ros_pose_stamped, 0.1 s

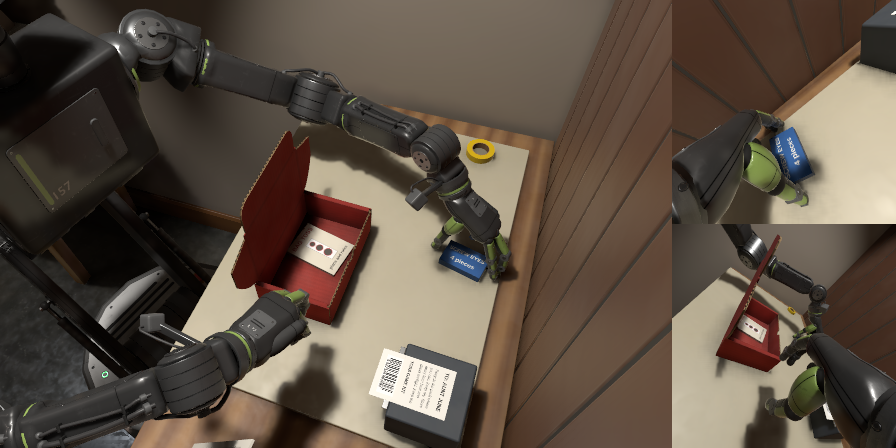R 499 -3 130, 0 26 -97, 0 97 26, 60, tips 15 9 124, 23 85 126, 6 84 125, -10 40 66, -22 39 59. L 647 333 29, 2 -15 -99, -100 -6 -1, 96, tips 15 12 123, 23 -106 124, 6 -107 125, -10 -40 66, -21 -39 60. Base. Camera 792 -224 895, -36 45 -81, 81 58 -3
right_pose: {position: {x: 0.4985, y: -0.0026, z: 0.1299}, orientation: {x: 0.002, y: 0.991, z: 0.130, w: 0.000}}
right_gripper: {position: 0.0605}
right_thumb: {thumb_x: 0.0152, thumb_y: 0.0090, thumb_z: 0.1240}
right_index: {index_x: 0.0233, index_y: 0.0846, index_z: 0.1258}
right_middle: {middle_x: 0.0064, middle_y: 0.0845, middle_z: 0.1249}
right_ring: {ring_x: -0.0097, ring_y: 0.0401, ring_z: 0.0657}
right_little: {little_x: -0.0216, little_y: 0.0395, little_z: 0.0592}
left_pose: {position: {x: 0.6467, y: 0.3329, z: 0.0288}, orientation: {x: 0.727, y: -0.682, z: 0.060, w: 0.049}}
left_gripper: {position: 0.0960}
left_thumb: {thumb_x: 0.0153, thumb_y: 0.0118, thumb_z: 0.1230}
left_index: {index_x: 0.0233, index_y: -0.1060, index_z: 0.1241}
left_middle: {middle_x: 0.0057, middle_y: -0.1066, middle_z: 0.1252}
left_ring: {ring_x: -0.0096, ring_y: -0.0405, ring_z: 0.0658}
left_little: {little_x: -0.0210, little_y: -0.0394, little_z: 0.0596}
base: {forward: 0.0000, left: 0.0000, turn_left: 0.000}

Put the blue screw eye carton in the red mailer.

right_pose: {position: {x: 0.4985, y: -0.0028, z: 0.1300}, orientation: {x: 0.002, y: 0.991, z: 0.130, w: 0.001}}
right_gripper: {position: 0.0601}
right_index: {index_x: 0.0233, index_y: 0.0847, index_z: 0.1258}
right_ring: {ring_x: -0.0097, ring_y: 0.0405, ring_z: 0.0654}
right_little: {little_x: -0.0215, little_y: 0.0395, little_z: 0.0593}
left_pose: {position: {x: 0.6467, y: 0.3327, z: 0.0294}, orientation: {x: 0.727, y: -0.682, z: 0.060, w: 0.050}}
left_thumb: {thumb_x: 0.0153, thumb_y: 0.0078, thumb_z: 0.1235}
left_index: {index_x: 0.0233, index_y: -0.1031, index_z: 0.1248}
left_middle: {middle_x: 0.0067, middle_y: -0.1041, middle_z: 0.1252}
left_little: {little_x: -0.0207, little_y: -0.0394, little_z: 0.0596}
